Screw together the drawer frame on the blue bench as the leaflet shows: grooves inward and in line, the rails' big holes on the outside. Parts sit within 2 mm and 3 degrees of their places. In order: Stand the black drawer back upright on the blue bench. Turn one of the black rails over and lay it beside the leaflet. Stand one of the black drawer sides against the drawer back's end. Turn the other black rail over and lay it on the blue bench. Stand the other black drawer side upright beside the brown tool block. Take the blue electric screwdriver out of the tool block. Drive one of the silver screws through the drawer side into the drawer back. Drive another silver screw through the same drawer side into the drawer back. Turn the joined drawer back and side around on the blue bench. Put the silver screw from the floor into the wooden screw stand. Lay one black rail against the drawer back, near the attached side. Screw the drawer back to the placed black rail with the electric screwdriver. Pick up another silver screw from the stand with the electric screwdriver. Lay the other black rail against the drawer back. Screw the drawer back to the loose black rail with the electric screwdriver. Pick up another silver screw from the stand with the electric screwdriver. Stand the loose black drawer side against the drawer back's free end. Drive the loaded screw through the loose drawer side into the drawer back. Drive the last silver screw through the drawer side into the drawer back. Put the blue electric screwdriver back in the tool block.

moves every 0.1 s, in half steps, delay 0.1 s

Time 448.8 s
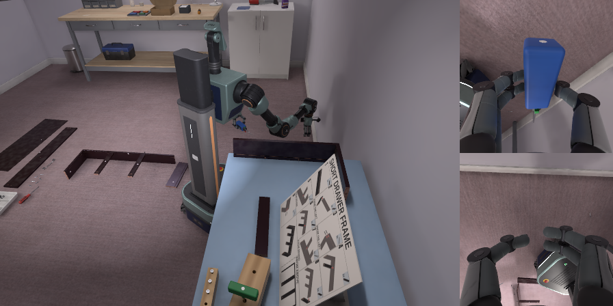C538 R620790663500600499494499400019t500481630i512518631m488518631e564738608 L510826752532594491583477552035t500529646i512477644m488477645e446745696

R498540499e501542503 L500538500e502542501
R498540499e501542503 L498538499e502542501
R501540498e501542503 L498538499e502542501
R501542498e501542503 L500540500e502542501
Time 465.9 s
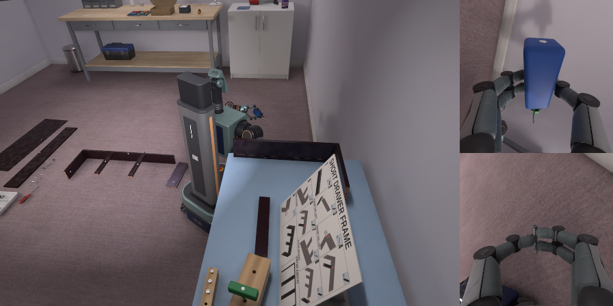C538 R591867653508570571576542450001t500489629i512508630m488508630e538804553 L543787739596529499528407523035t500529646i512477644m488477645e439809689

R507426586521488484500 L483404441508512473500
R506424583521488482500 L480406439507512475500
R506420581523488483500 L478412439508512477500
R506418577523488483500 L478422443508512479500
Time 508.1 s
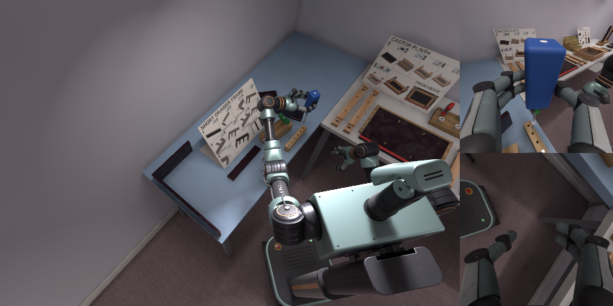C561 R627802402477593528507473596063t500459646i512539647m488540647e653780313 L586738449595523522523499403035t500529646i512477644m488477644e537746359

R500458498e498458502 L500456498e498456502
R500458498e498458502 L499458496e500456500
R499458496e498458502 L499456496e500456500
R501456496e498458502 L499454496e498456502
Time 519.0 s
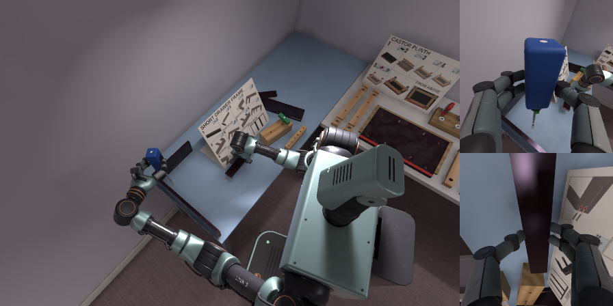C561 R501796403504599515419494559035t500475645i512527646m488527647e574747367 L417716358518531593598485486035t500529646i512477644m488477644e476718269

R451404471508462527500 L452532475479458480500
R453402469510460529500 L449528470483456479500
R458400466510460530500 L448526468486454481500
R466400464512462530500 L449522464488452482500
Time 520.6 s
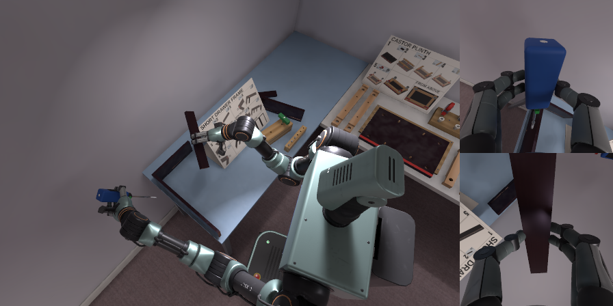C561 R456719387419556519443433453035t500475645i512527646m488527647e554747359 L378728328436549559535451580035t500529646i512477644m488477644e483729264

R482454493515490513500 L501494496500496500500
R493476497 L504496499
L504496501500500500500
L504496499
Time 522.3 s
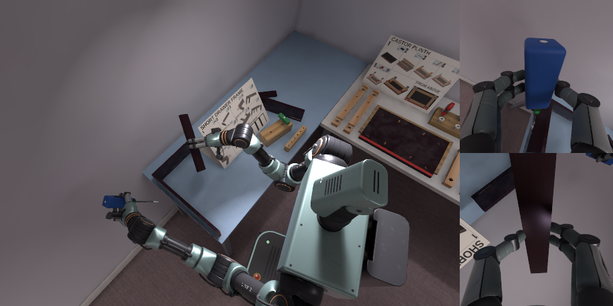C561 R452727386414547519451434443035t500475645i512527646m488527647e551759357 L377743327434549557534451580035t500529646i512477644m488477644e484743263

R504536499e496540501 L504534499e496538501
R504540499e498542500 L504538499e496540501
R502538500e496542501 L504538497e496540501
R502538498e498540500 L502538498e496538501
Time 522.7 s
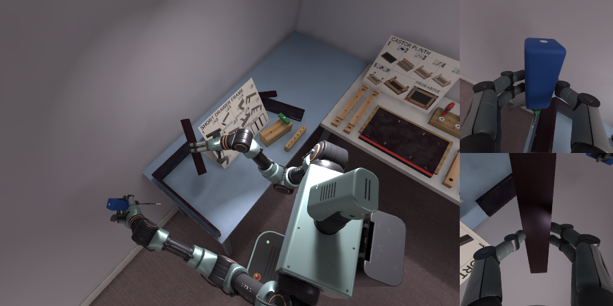C561 R452735386414547519451434443035t500475645i512527646m488527647e551768357 L377752327435549557534451580035t500529646i512477644m488477644e484752263

R504536497e496540501 L502534498e496538501
R504540497e498542500 L504538499e496540501
R502532500e494540501 L504532499e496538501
R502526500e489538504 L504524499e494536501
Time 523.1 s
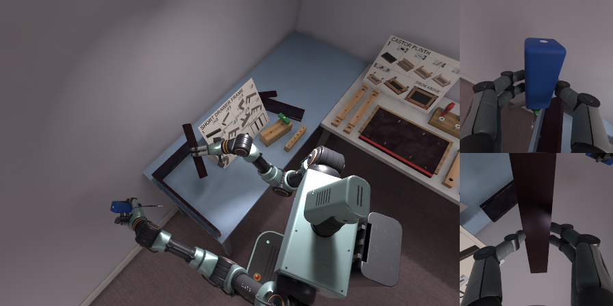C561 R452744386414547519451434443035t500475645i512527646m488527647e550777357 L377760327434549557534451580035t500529646i512477644m488477644e484760263

Re489522504 L502508498
hold
hold
hold
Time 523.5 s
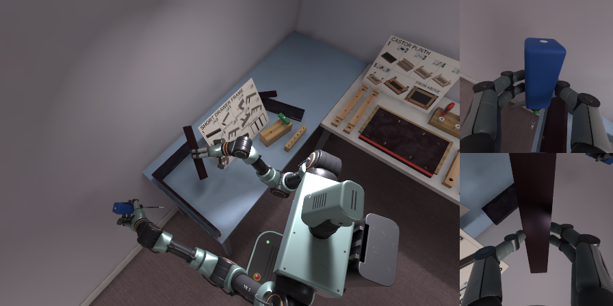C561 R452747386414547519451434443035t500475645i512527646m488527647e549782358 L377764327435549557534451580035t500529646i512477644m488477644e483765264

hold
R496512501507496494500 L504494481500498500500
R487526505514488487500 L503492465500494500500
R475544507524478477500 L504494469
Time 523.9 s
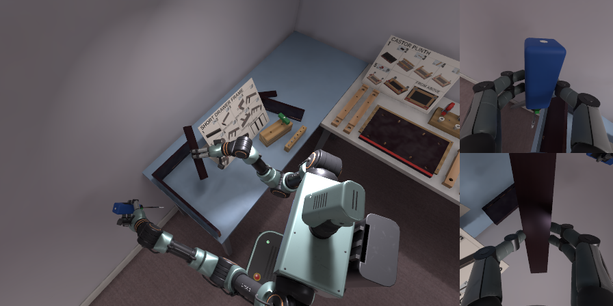C561 R452748386414548519451435442035t500475645i512527646m488527647e549781357 L377764326434549557533451580035t500529646i512477644m488477644e484765263

R468558511532470467500
R466570511537464462500
R467572509538458459500
R470570504536452460500
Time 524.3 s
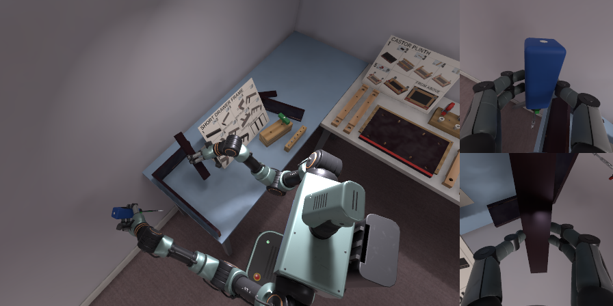C561 R445760388423562514453460421035t500475645i512527646m488527647e544779359 L377763322433549556531451581035t500529646i512477644m488477644e484767261

R474568501535450460500
R479566498531446463500
R483564495527444464500
R489558494524442466500
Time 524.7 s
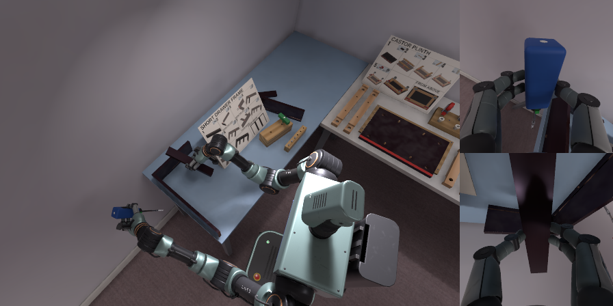C561 R440776389440580507479492403035t500475645i512527646m488527647e535775360 L377763322433549556531451581035t500529646i512477644m488477644e484767261

R492556491522438467500
R498552488518436468500
R501546487514436470500
R505542485511436473500
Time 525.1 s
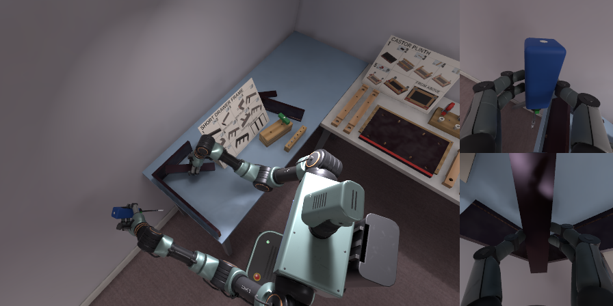C561 R438789387460592498522507403035t500475645i512527646m488527647e528770362 L377763322433549556531451581035t500529646i512477644m488477644e484767261

R509540484507434474500
R511538483503440477500
R509538484502450481500
R508540488502466489500
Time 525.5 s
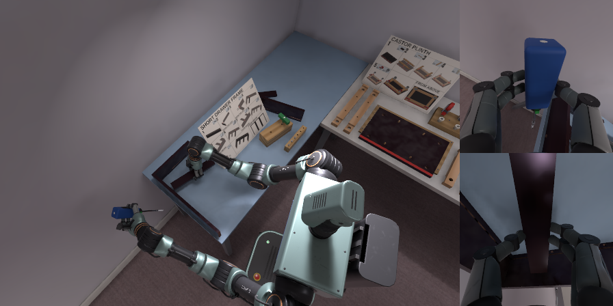C561 R439798384481598489564504423035t500475645i512527646m488527647e522764363 L377763322433549556531451581035t500529646i512477644m488477644e484767261

R506540491501480494500
R505532495
R502520498500498500500
R502508500
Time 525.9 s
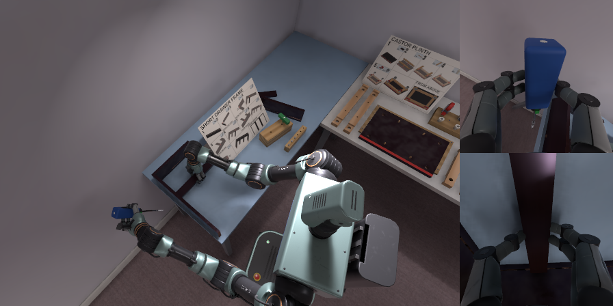C561 R440807382489599487576500435035t500475645i512527646m488527647e520763362 L377763322433549556531451581035t500529646i512477644m488477644e484767261

hold
hold
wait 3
R502500498
R502504498498500500500
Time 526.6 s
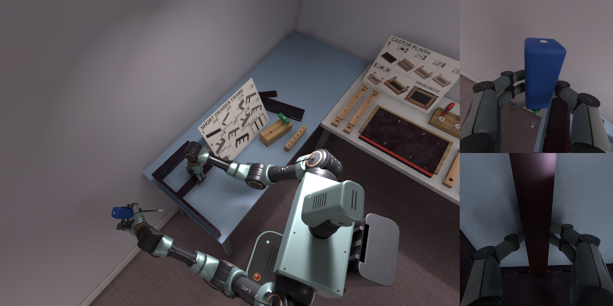C561 R440808382489599487576500435035t500475645i512527646m488527647e520764362 L377763322433549556531451581035t500529646i512477644m488477644e484767261

R501508496496498499500
R501508494
R501504494
R501502496
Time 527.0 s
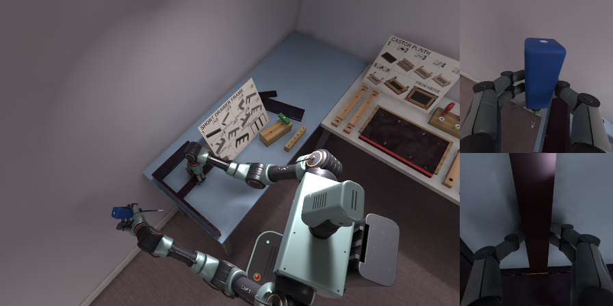C561 R440810381490598485577498436035t500475645i512527646m488527647e520763362 L377763322433549556531451581035t500529646i512477644m488477644e484767261

hold
hold
hold
hold
hold
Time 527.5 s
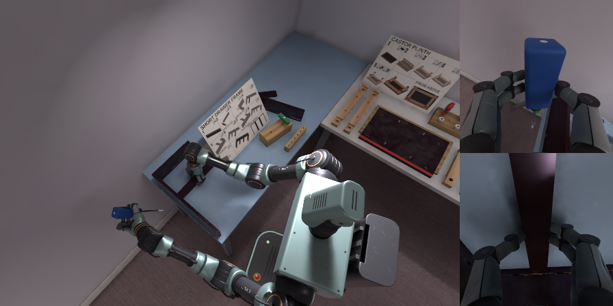C561 R439810381490598485577498436035t500475645i512527646m488527647e520763362 L377763322433549556531451581035t500529646i512477644m488477644e484767261

R502500498t500521493i500482494m500481494
Rt500501500i500499500m500499500
Rt500499500i500501500m500501500
Rt500498500i500503500m500503500
Rt500497500i500504500m500503500
Rt500495500i500506500m500506500
Rt500494500i500507501m500504500
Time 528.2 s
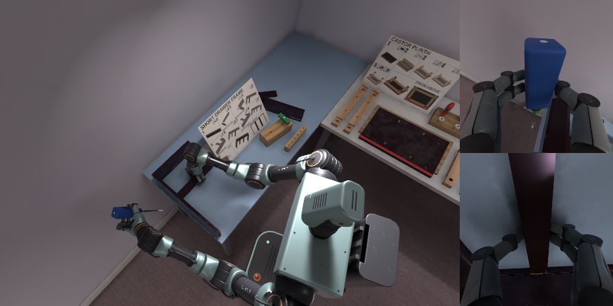C561 R439810381490598485577498436042t500471645i512529646m488530647e520763362 L377763322433549556531451581035t500529646i512477644m488477644e484767261

Ri500507501
Rt500498500i500506501
Ri500506501
hold
Ri500505501
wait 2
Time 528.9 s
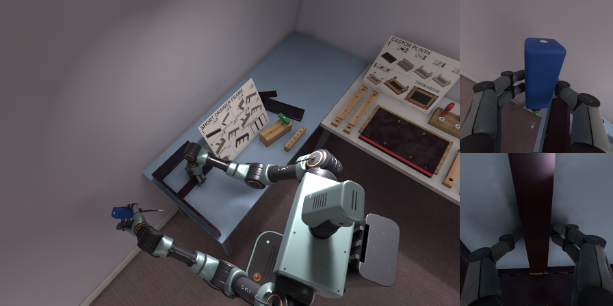C561 R439810381490598485577498436051t500466645i512535646m488533647e520763362 L377763322433549556531451581035t500529646i512477644m488477644e484767261

R504492499
R504478499
R502468500i500499500
R502468498i500496500
R511478492
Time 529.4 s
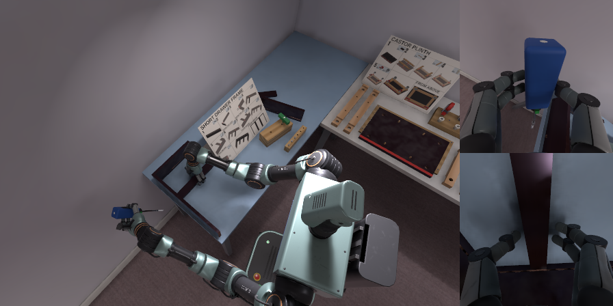C561 R439807381490598485577498436052t500466645i512538647m488533647e519763362 L377763322433549556531451581035t500529646i512477644m488477644e484767261

R525492483
R528504480
R518512488
R507520496498500498500
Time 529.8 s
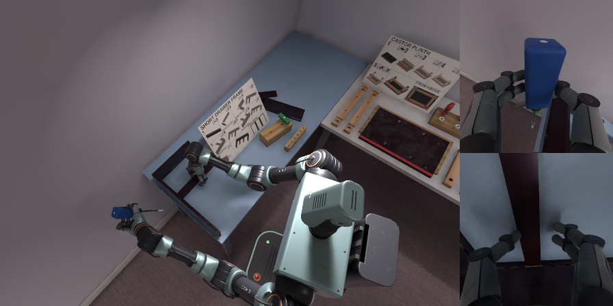C561 R442805379490598485577499436051t500466645i512534647m488533647e522766360 L377763322433549556531451581035t500529646i512477644m488477644e484767261

R506526499497500495500
R509530496496500493500
R513540495496500489500t500498501
R515550495493500487500t500498502
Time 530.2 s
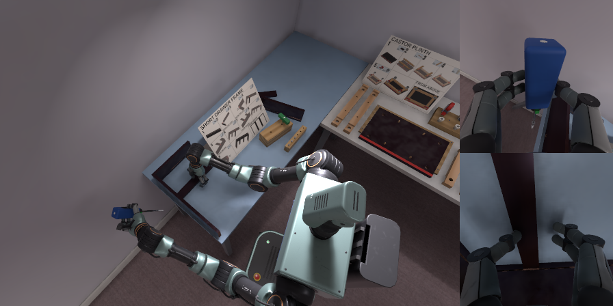C561 R443807378490598485577498436050t500467644i512534647m488533647e522766360 L378763322433549556532451581035t500529646i512477644m488477644e484767261

R517558494491500486500
R519560494490500484500t500498503
R519562494t500498504
Rt500498504
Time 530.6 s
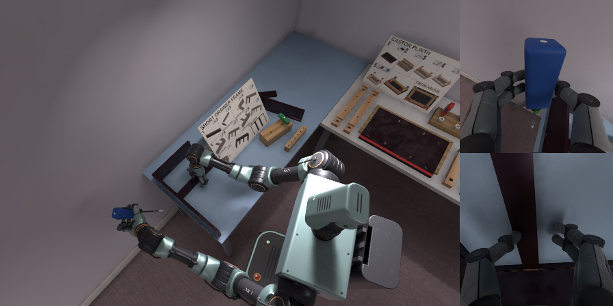C561 R443807378490598486577499436050t500466643i512534647m488533647e522765360 L378763321433549556532451581035t500529646i512477644m488477644e484766261

hold
Rt500497505
Rt500496505 L497502505502500498500
L495510503505498493500
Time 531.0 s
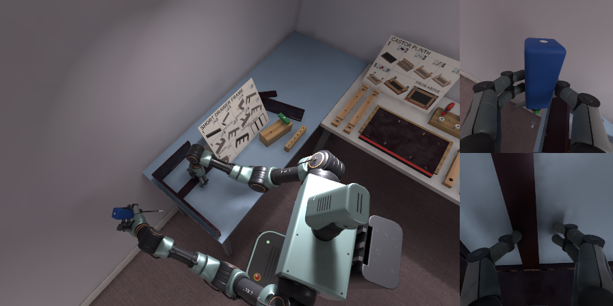C561 R443807378489599487577500436049t500467644i512534647m488533647e522765360 L378763321433549556532451581035t500529646i512477644m488477644e484766261

L494524499510496488500
Rt500495504 L493536495516494480500
R519564494 L492548491522492471500
L489556486527490464500
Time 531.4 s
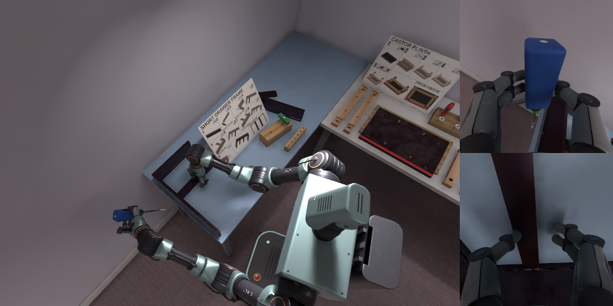C561 R443807378489599487577500436050t500467645i512534647m488533647e522765360 L378767320435550558525443578035t500529646i512477644m488477644e483767259

L487566478532488459500
L488568474534484456500
Rt500495503 L490566470533482454500
L489562468534480456500
